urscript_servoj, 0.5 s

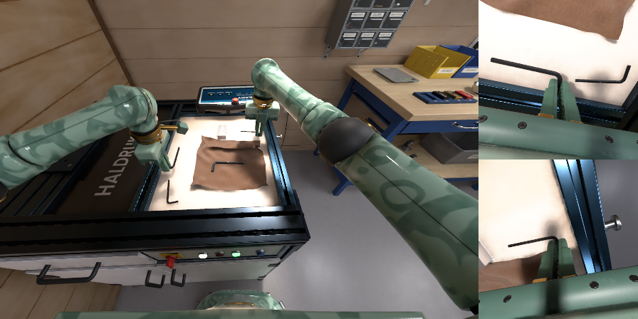R joints 87 -4 -55 32 93 -119 73, 647 -75 932, 1 1 -100, -7 -100 -1, 4. L joints 79 47 -69 108 122 -124 13, 475 230 937, 0 0 -100, -100 -5 0, 5. Torso joints 295. Base. Head 0 49. Camera 162 1 1328, 66 0 -75, 0 -100 0
servoj([1.5129, -0.0634, -0.9617, 0.5553, 1.6306, -2.0716, 1.2795]) # right
rq_move(246) # right
servoj([1.3735, 0.8283, -1.2034, 1.8867, 2.1264, -2.1617, 0.2271]) # left
rq_move(243) # left
set_torso([0.295])
set_base([0.000, 0.000, 0.0000])
set_head([0.0004, 0.8501])

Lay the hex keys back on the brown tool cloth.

servoj([1.4967, 0.0089, -0.9414, 0.7028, 1.7079, -2.1900, 1.3924]) # right
rq_move(240) # right
servoj([1.4607, 0.7169, -1.2903, 1.8620, 2.1468, -2.1395, 0.6337]) # left
rq_move(255) # left
set_torso([0.294])
set_base([0.000, 0.000, -0.0003])
set_head([0.0020, 0.8507])
